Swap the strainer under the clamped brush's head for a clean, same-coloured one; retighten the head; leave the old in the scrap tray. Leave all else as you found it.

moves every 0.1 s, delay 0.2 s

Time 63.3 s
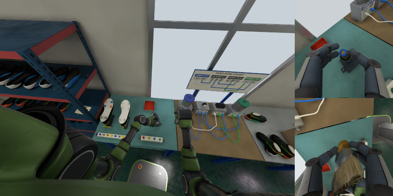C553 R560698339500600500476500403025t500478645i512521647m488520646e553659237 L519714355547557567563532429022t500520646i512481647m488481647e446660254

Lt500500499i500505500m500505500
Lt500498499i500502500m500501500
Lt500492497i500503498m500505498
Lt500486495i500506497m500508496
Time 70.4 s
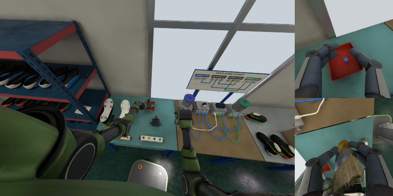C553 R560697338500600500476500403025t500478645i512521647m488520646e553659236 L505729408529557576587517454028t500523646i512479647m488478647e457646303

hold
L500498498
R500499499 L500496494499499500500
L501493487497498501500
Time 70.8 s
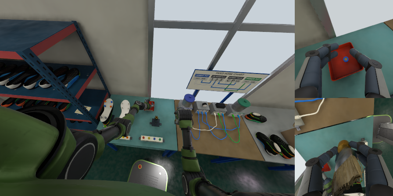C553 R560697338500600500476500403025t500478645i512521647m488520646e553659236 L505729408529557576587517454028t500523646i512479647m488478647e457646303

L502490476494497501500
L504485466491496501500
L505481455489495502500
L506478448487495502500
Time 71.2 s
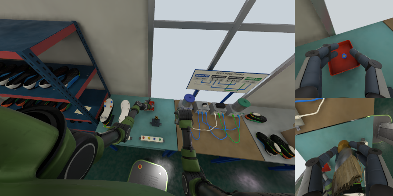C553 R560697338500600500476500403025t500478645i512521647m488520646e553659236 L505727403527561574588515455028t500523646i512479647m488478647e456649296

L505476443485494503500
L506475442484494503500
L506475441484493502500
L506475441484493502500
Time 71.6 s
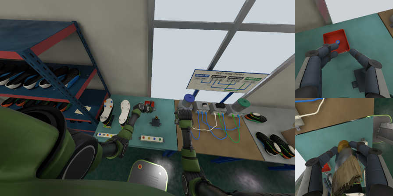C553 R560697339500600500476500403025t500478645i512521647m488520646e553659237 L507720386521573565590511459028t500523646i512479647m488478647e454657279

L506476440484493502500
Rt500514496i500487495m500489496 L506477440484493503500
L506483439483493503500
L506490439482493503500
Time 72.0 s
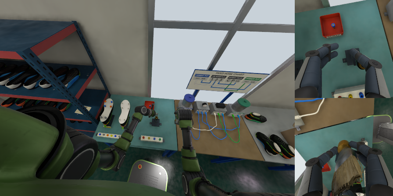C553 R560697339500600500476500403025t500478645i512521646m488520646e553659237 L509712365514585551593506464028t500523646i512479647m488478647e450659265

L506502439482493502500
L506512441482493502500
L506524444482493502500
L506532448482493503500
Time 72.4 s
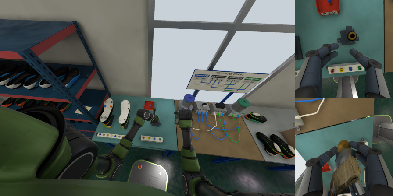C553 R560697339500600500476500403025t500478645i512520646m488519646e553659237 L511710344507594534596503472028t500523646i512479647m488478647e447660256

L505538450483494503500
L505540454484494502500
L504539460485494502500
L503537467488495502500
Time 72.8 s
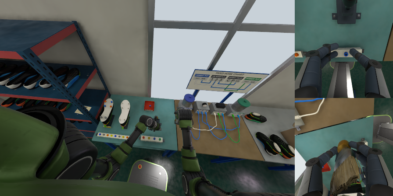C553 R560697339500600500476500403025t500478645i512520646m488519646e553659237 L513722326502599514598501479028t500523646i512479647m488478647e444660252

L502534477492497501500
L501532486
L500527493
L499521496
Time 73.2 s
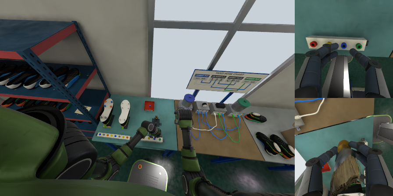C553 R560697339500600500476500403025t500478645i512520646m488519646e553659237 L514733316499600501599501484028t500523646i512479647m488478647e443660252

L499512498
L500505499
hold
hold
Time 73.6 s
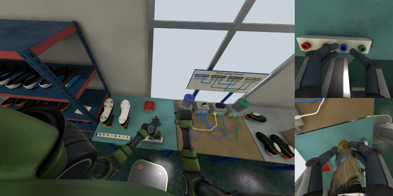C553 R560697339500600500476500403025t500478645i512520646m488519646e553659237 L514741314499600500599501484028t500523646i512479647m488478647e444660253

hold
L500502500
L500504500
L499506500
L499506500
L499505499
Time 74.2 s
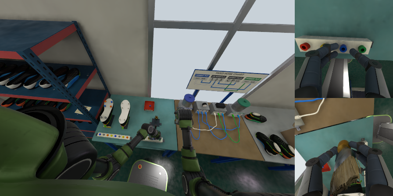C553 R560697339500600500476500403025t500478645i512520646m488519646e553659237 L514742314499600500599501484028t500523646i512479647m488478647e444660253

L500505499
Rt500516495i500488496 L500505499
L500505499
L499499499t500501500
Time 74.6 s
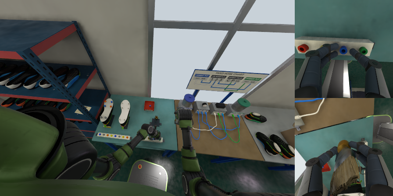C553 R560697339500600500476500403025t500478645i512520646m488519646e553659237 L514744314499600500599501484028t500523646i512479647m488478647e445660254

hold
hold
hold
hold
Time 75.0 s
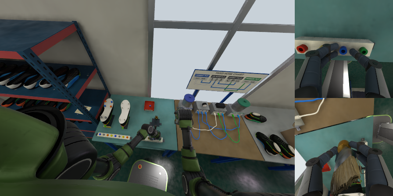C553 R560697339500600500476500403025t500478645i512521646m488520646e553659237 L514745314500600500599500484028t500523646i512479647m488478647e445660254

hold
L500500499500501500500t500495500i500505500m500505500
L500500499500503500500
Lt500495500i500505500m500505500
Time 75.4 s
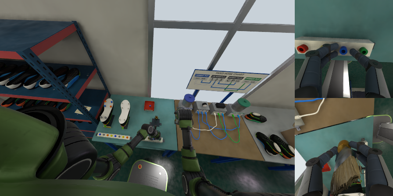C553 R560697339500600500476500403025t500478645i512521646m488520646e553659237 L514744314499600500599501484028t500523646i512479647m488478647e445660254

Lt500495500i500505500m500505500
Lt500495500i500505500m500505500
Lt500495500i500505500m500505500
Lt500499500i500506500m500505500
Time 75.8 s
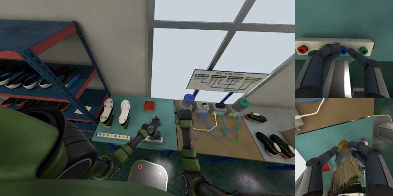C553 R560697339500600500476500403025t500478645i512521646m488520646e553659237 L514745314499600500598501482017t500518646i512484647m488483647e445660254

Lt500497499i500502499m500502499
Lt500493497i500504498m500504498
Lt500489495i500506497m500507497
Lt500488495i500508497m500508497
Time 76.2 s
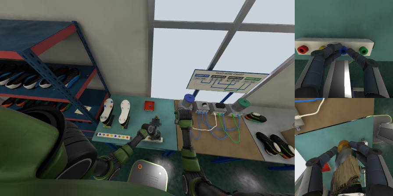C553 R560697339500600500476500403025t500478645i512521646m488520646e553659237 L514745314500600500598500482012t500516646i512487647m488486647e445660254

Li500508497
Lm500509497
Lt500491497
L499496499
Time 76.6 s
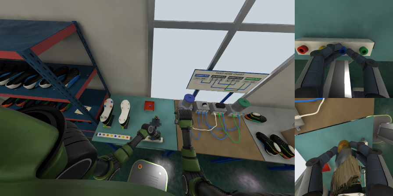C553 R560697339500600500476500403025t500478645i512521646m488520646e553659237 L514745314499600500598501482010t500514645i512487647m488486647e445660254

L499489499
L499480499
L500473499
L500468500
L500466502
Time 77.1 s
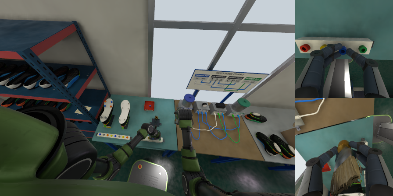C553 R560697339500600500476500403025t500478645i512521646m488520646e553659237 L514742314500600500598500482010t500514645i512487647m488486647e444660253

L501465506
L501464512
L503460521
L504456531
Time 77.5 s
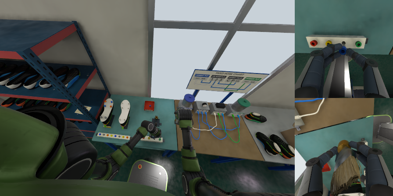C553 R560697339500600500476500403025t500478645i512521646m488520646e553659237 L514730315500600500598500482010t500514645i512487647m488486647e443660252

L505452539
L506450544
L506453548
L507457553
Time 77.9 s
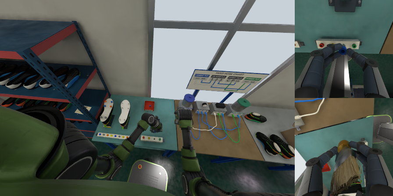C553 R560697339500600500476500403025t500478645i512521646m488520646e553659237 L515718323500600500598500482010t500514645i512487647m488486647e448660257

L507466554
L506476552
L505486543
L504493532
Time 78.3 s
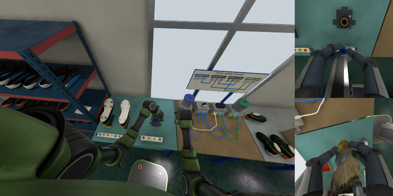C553 R560697339500600500476500403025t500478645i512521646m488520646e553659237 L517703340500600500598500482010t500514645i512487647m488486647e456658272

L502497520
hold
hold
hold
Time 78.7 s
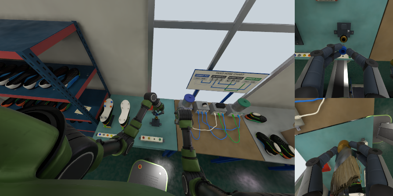C553 R560697338500600500476500403025t500478645i512521646m488520646e553659236 L519698355499600500598501482010t500514645i512487647m488486647e461654282

L500499499
hold
hold
L500502499
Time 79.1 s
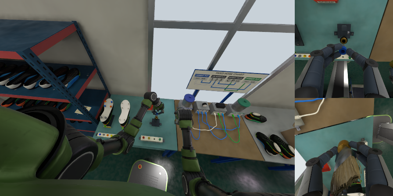C553 R560697339500600500476500403025t500478645i512521646m488520646e553659236 L519698356499600500598501482010t500514645i512487647m488486647e462654283

L500504499
L500506499
L500506499
L500506499
L500507499
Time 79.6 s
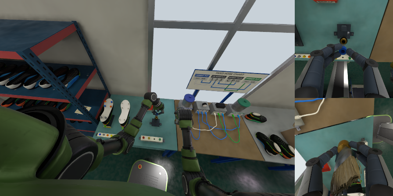C553 R560697339500600500476500403025t500478645i512521646m488520646e553659236 L519699356499600500598501482010t500514645i512487647m488486647e462654283

L500507499
L500506499i500509496m500509496
L500506499
L499506499
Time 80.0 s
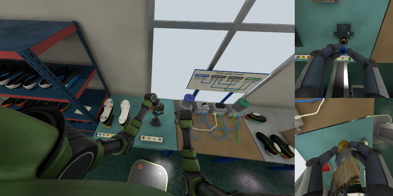C553 R560697339500600500476500403025t500478645i512521646m488520646e553659236 L520702356499600500598501482010t500514645i512487647m488486647e462654283

L499507499
L499506499
L500506499
L500506499
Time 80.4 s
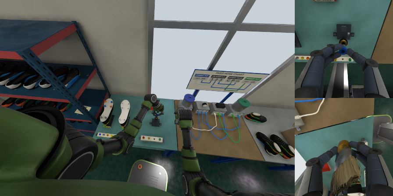C553 R560697339500600500476500403025t500478645i512521646m488520646e553659236 L520704356499600500598501482010t500514645i512488646m488487646e461654283

L500507499
L499507499
L499506499
L499506499
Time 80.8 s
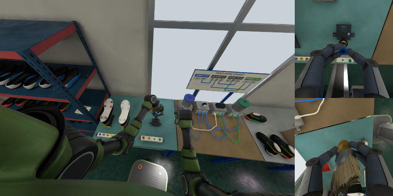C553 R560697339500600500476500403025t500478645i512521646m488520646e553659236 L520707356499600500598501482010t500514645i512488646m488487646e461654283

L500506499
L500507499
L500506499
L500506499
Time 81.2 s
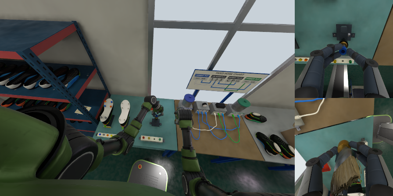C553 R560697339500600500476500403025t500478645i512521646m488520646e553659236 L520709356499600500598501482010t500514645i512488646m488487646e461654283

L500506499
L500507498
L500506499
L499506499
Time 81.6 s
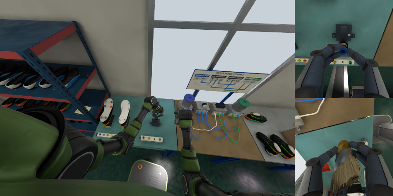C553 R560697339500600500476500403025t500478645i512521646m488520646e553659236 L520711356499600500598501482010t500514645i512488646m488487646e461654283

L499506499
L499506499
hold
L500499499
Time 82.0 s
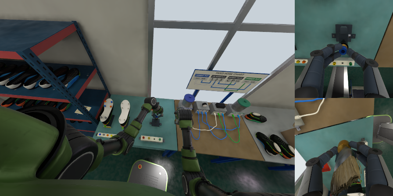C553 R560697339500600500476500403025t500478645i512521646m488520646e553659236 L520714356499600500598501482010t500514645i512488646m488487646e461654283

hold
hold
hold
hold
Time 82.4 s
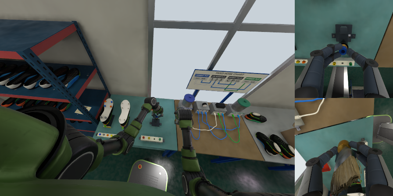C553 R560697339500600500476500403025t500478645i512521646m488520646e553659237 L520714356499600500598501482010t500514645i512488646m488487646e461654283

hold
Lt500494498i500505498m500505498
Lt500499500i500501500m500501500
Lt500501500i500499500m500499500
Lt500502500i500498500m500498500
Lt500503500i500497500m500497500
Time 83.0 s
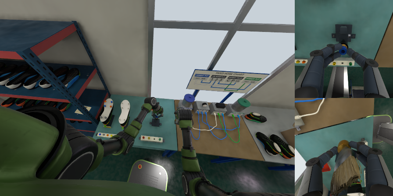C553 R560697339500600500476500403025t500478645i512521646m488520646e553659237 L520714356499600500598501482011t500515645i512487646m488486646e461654283

Lt500505500i500494500m500494500
Lt500507500i500491500m500491500
Li500493500m500495500
hold
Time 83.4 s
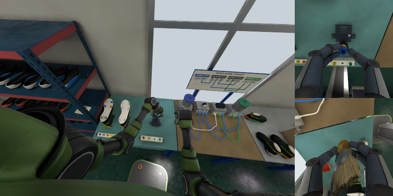C553 R560697339500600500476500403025t500478645i512521646m488520646e553659236 L520714356499600500598501482020t500519646i512483646m488482646e461654283

hold
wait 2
L499493499
L499486498
L498477497
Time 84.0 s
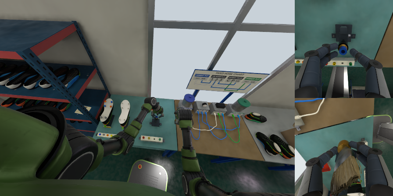C553 R560697339500600500476500403025t500478645i512521646m488520646e553659236 L520714356499600500598501482029t500524646i512478646m488478646e461654283

L497471495501501500500
L495475492504503499500
L492483488508507498500
L490492484512510498500
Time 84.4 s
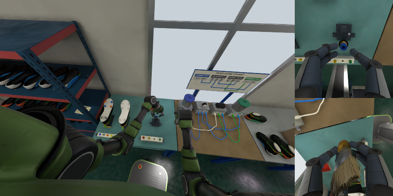C553 R560697338500600500476500403025t500478645i512521646m488520646e553659236 L519708355500600501598501481029t500524646i512478646m488478646e461655282

L488496481515512497500
L487498479516513497500
L486499478517513497500
L485500478517513497500
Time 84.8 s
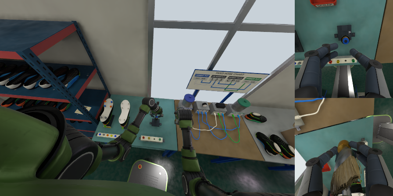C553 R560697338500600500476500403025t500478645i512521646m488520646e553659236 L516703351503599513596501472029t500524646i512478646m488478646e456657273

R499499500 L485501478517513497500
R494500502500499500500 L485501478517513496500
R488500504500497500500 L485501477516513496500
R478501508500494500500 L485501477516513497500
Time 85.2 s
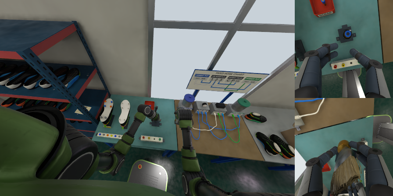C553 R560697339500600500476500403025t500478645i512521646m488520646e553659237 L512703345510594532590505457029t500524646i512478646m488478646e449660259

R469502512500491500500 L485502478517513497500
R458503517500488500500 L485502478517514497500
R450503520500487500500 L484502478517514496500
R444504522500485500500 L484501478517513497500
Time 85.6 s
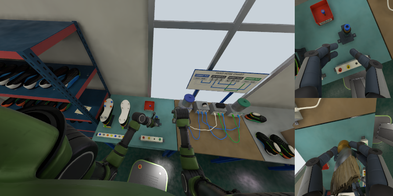C553 R554698342500600500482500402025t500478645i512521646m488520646e552659239 L507704338520586547583511445029t500524646i512478646m488478646e441659245

R442504522500485501500 L485502478517513497500
R445506521501485501500 L485501478517513497500
R451508518501486501500 L486502479516513496500
R461511515501489501500 L487501481515512497500
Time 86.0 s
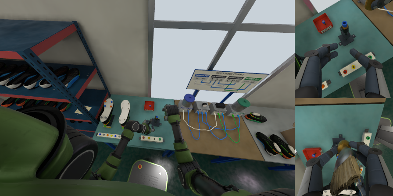C553 R536700349501600500498500400025t500478645i512521646m488520646e549657247 L502704331532574559574520435029t500524646i512478646m488478646e435656231

R472513511500492500500 L490501484513510498500
R483514506t500516494i500489497m500490497 L493500488510507498500
R492514502 L495500491506505499500
R497509500 L497500494503503499500
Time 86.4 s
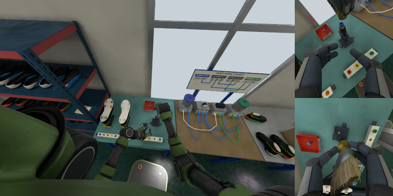C553 R522703355500600500512500401025t500478645i512521646m488520646e545655254 L498704325544561566565529430029t500524646i512478646m488478646e435652220

hold
hold
hold
hold
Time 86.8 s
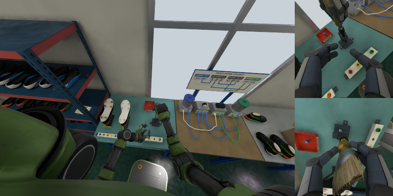C553 R519707356500600500514500401025t500479645i512521647m488520646e544654256 L496704323548557567562532428029t500524646i512478646m488478646e435651216

R501500499
R501503499
R501505499t500515495i500487496m500488496
R500506499
R500506499
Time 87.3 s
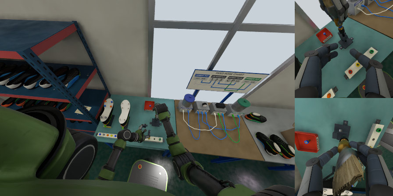C553 R519708356500600500514500401025t500479645i512521647m488520646e544654255 L496705323548557567562532428029t500524646i512478646m488478646e435651216

R500506499
R500506499
R500506499
R501506499
